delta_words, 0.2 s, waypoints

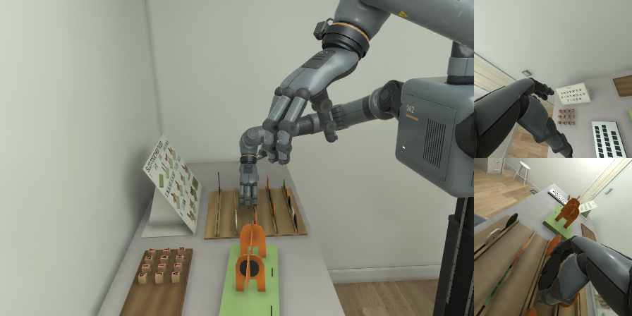R 31 626 1258, -1 100 0, -11 0 -99, 70, tips 16 3 123, 28 92 124, 6 88 124, -16 85 121. L 89 168 524, 0 100 0, 86 0 52, 96, tips 17 13 122, 29 -106 123, 6 -107 125, -18 -107 121. Base. Camera 701, -2 34 94, 100 4 0

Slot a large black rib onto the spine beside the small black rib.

R up 47 near 2 cw 1 close 15t500503500i500497500m500500500r500500500 L right 0
